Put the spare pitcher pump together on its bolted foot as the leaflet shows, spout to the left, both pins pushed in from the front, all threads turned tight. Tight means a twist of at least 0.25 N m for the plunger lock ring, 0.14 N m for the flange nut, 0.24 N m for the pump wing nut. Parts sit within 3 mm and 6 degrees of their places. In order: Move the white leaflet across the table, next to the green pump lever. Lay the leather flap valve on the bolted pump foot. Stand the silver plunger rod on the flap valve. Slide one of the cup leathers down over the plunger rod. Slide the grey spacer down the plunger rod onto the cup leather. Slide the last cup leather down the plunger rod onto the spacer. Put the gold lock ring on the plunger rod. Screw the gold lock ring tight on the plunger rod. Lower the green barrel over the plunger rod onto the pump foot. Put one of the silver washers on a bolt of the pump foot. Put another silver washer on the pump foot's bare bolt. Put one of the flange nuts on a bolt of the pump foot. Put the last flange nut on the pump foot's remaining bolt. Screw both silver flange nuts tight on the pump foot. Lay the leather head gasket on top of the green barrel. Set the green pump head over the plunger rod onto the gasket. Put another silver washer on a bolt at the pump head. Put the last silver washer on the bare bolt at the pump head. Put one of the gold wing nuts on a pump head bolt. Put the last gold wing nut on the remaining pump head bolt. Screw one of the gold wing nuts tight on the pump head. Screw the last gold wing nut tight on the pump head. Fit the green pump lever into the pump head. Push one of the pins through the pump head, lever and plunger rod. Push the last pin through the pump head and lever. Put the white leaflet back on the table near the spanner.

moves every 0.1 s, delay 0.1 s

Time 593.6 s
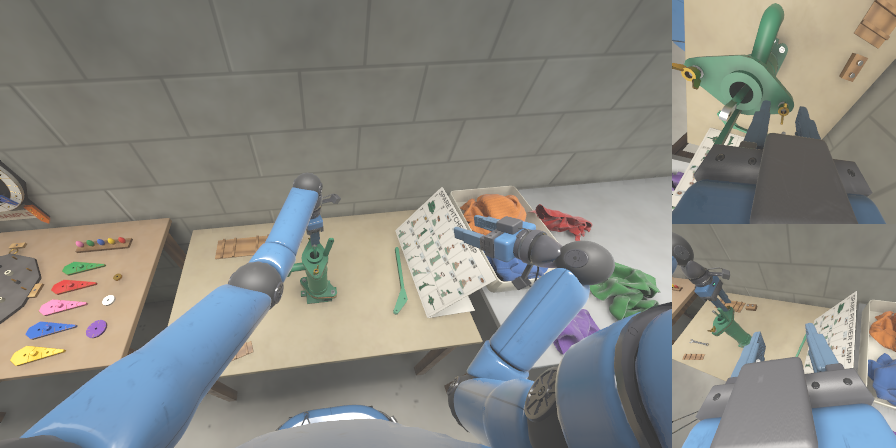C551 R580630354455550574585499553060e567653265 L482686384500600500464500593036e464619307

L500499500500509499495
L499500500500518500495
L500500500500532500495
L500499500500544500495
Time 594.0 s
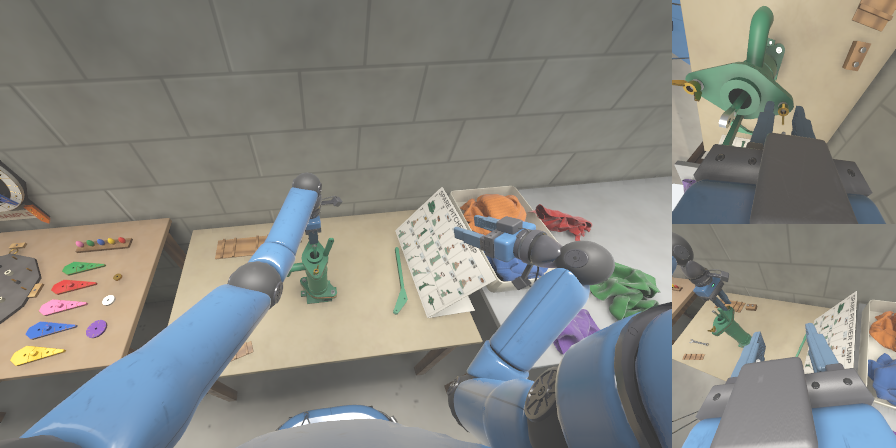C551 R580630354455550574585499553060e567653265 L482686384500600500485500599026e463619307

L500499499500550500495
L500500499500551500495
L500500500500552500500
L500500500500552500495
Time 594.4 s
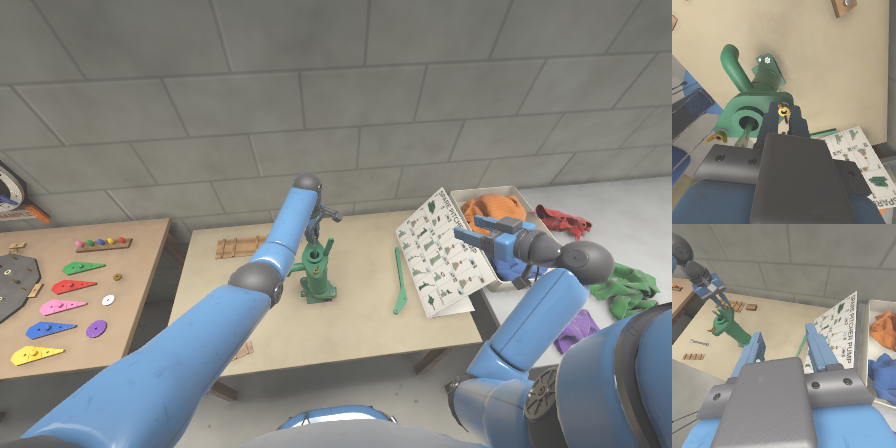C551 R580630354455550574585499553060e567653265 L482685384500600500558500582018e463619307

L500500499500552500500
L500500499500552500496
L500500499500552500500
L499500499500552500497
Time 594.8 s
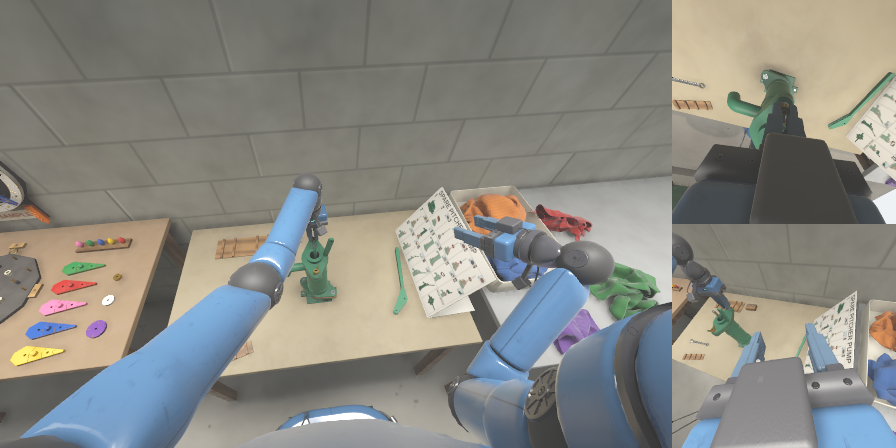C551 R580630354455550574585500553060e567653264 L482685384500600500599500515009e463619307

L499500499500552500500
L499500499500552500497
L499500499500552500500
L499500499500552500500
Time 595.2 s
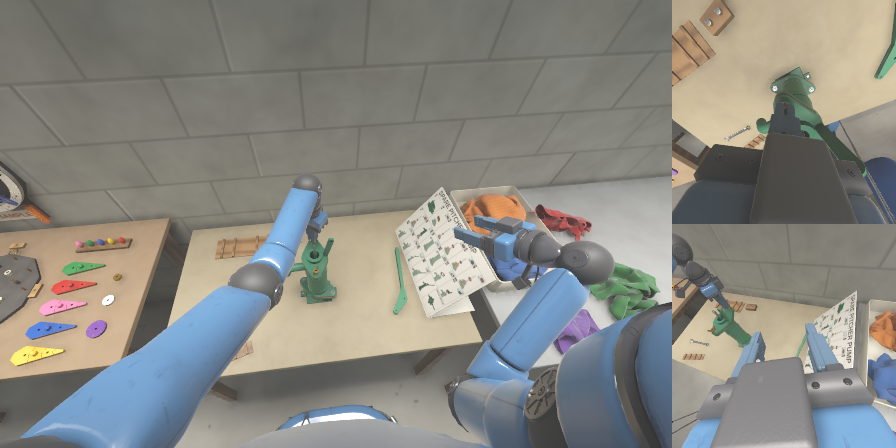C551 R580630354455550574585500553060e567653264 L482686384500600500580500439002e463620307

L499500499500552500505
L499500499500552500500
L499500500500552500500
L499500500500552500500
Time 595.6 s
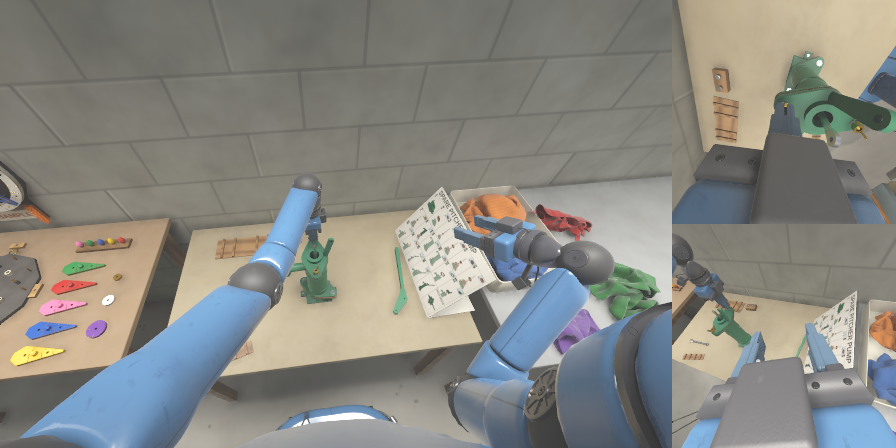C551 R580630354455550574585500553060e567653265 L482686384500600500511500401002e463619307

L499500500500552500500
L499500500500552500500
L499500500500552500500
L499500500500552500500
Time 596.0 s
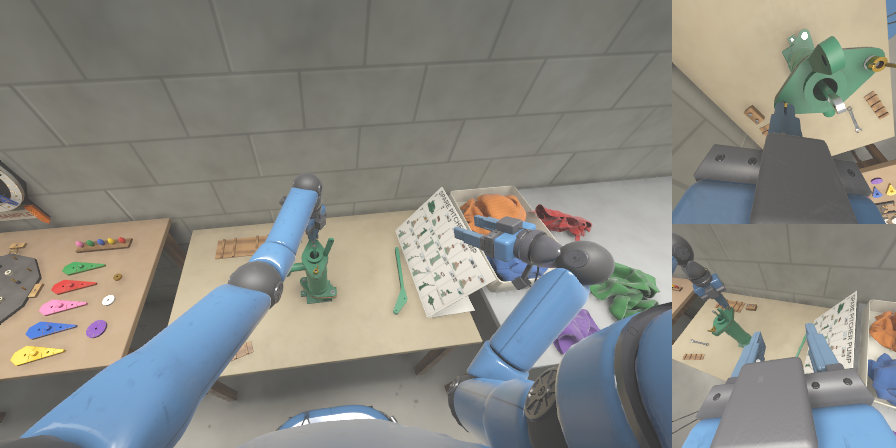C551 R580630354455550574585500553060e567653265 L482686385500600500436500423003e463619307

L499500500500550500500
L499500500500545500500
L499500500500534500500
L499500500500521500500
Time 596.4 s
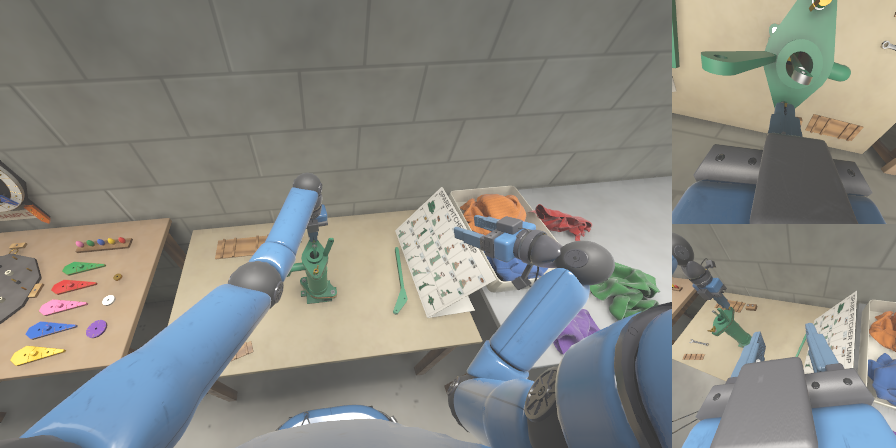C551 R580630354455550574585500553060e567653265 L482686385500600500401500488003e463619307

L499500500500510500500
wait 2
L499500500500500500540
L499500500500500500540
L499500500500500500540
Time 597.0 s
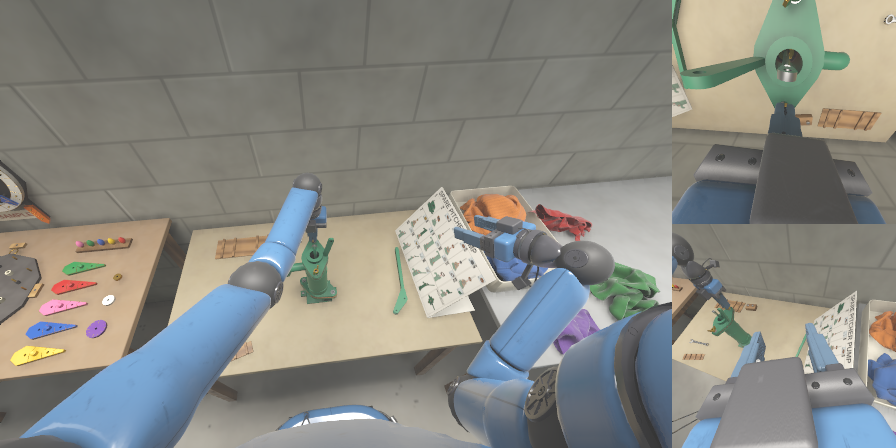C551 R580630354455550574585500553060e567653265 L482686384500600500400500497003e463619307

L499500500500500500540
L499500500500500500540
L499500500500500500540
L500500500500500500532
hold
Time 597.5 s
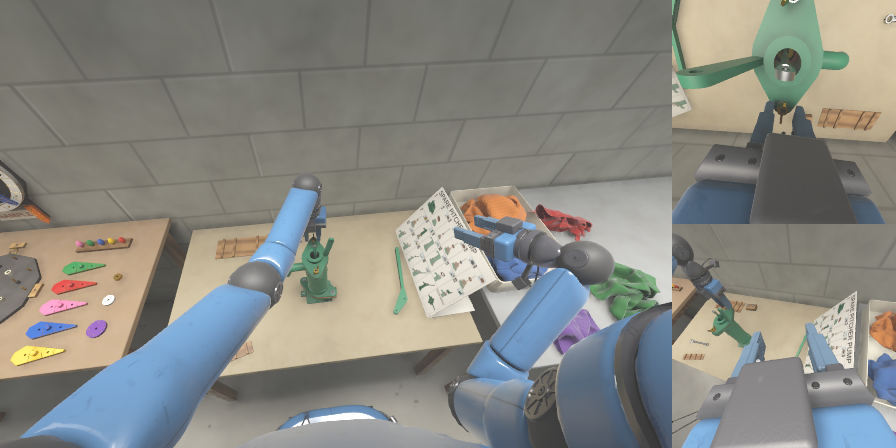C551 R580630354455550574585499553060e567653265 L482686384500600500400500497042e463619307

hold
hold
L500499499500498500500
L500499500500490500500
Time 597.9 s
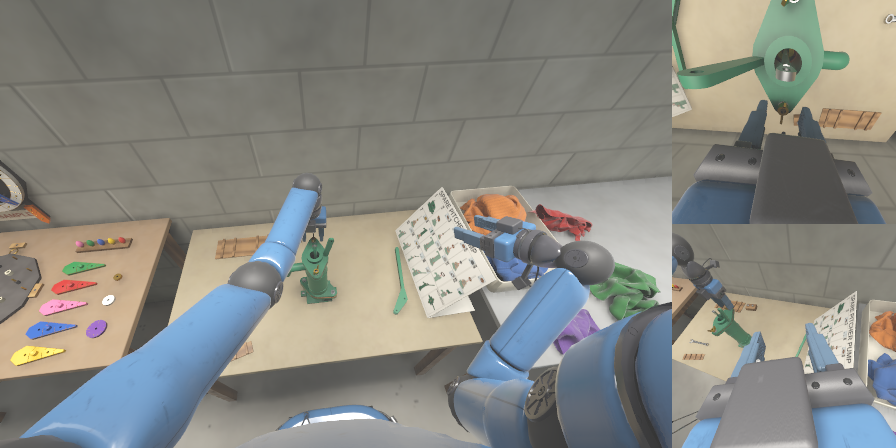C551 R580630354455550574585499553060e567653265 L482686384500600500400500496046e463619307

L500500500500480500500
L500500500500466500500
L500500499500453500500
L500499500500447500500
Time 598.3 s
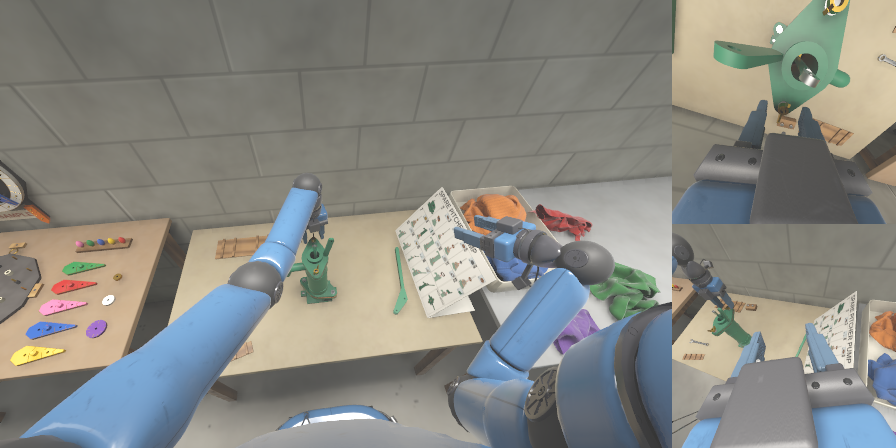C551 R580630354455550574585499553060e567653265 L482686384500600500410500457046e463619307

L500499500500446500500
L500500500500445500500
L500500499500445500500
L500500499500446500500
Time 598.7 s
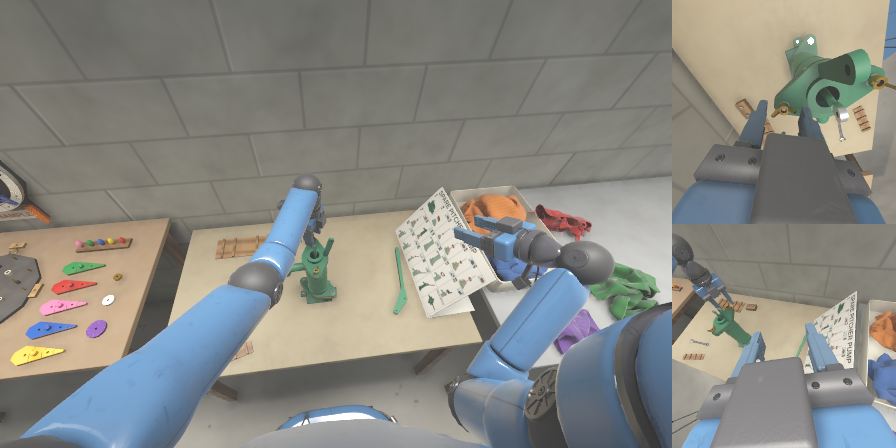C551 R580630354455550574585499553060e567653265 L482686385500600500472500404046e463619307

L500500500500446500500
L500500500500445500500
L500499500500445500500
L500500499499446500500
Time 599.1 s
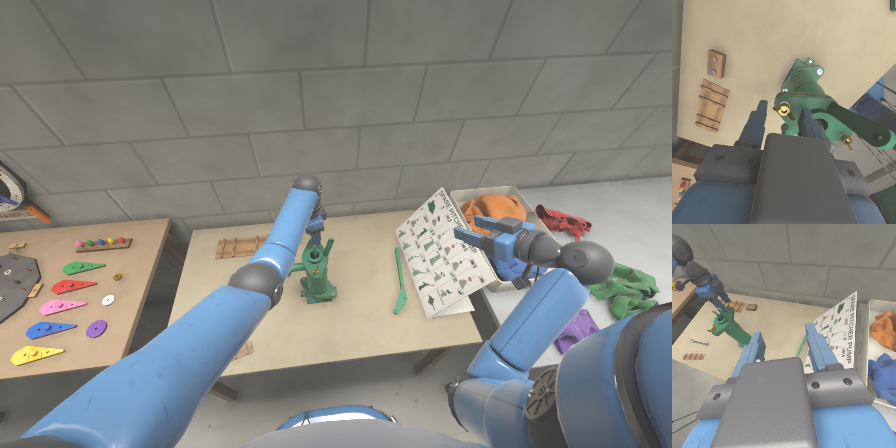C551 R580630354455550574585499553060e567653265 L482686385500600501553500415046e463620307

L500500499499446500500
L499499500500445500500
L499499500500445500500
L500500500500445500500
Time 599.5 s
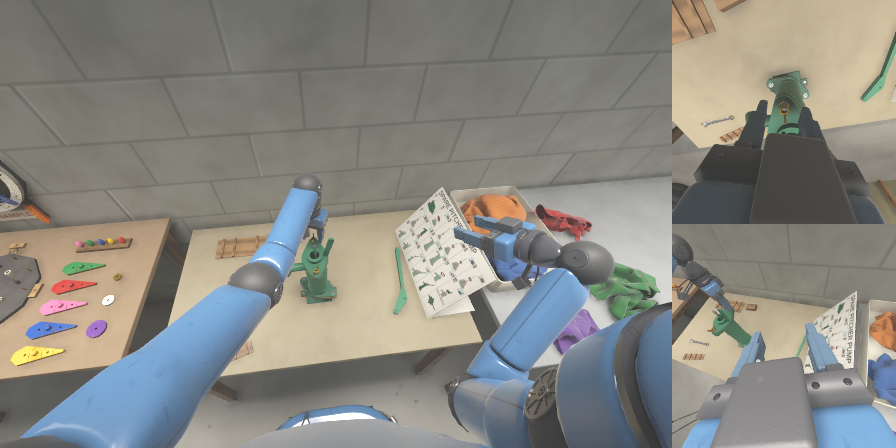C551 R580630354455550574585499553060e567653265 L482686384500600500600500493046e463619307

L500500500500445500500
L500499500500446500500
L500499500500446500500
L500500500500445500500
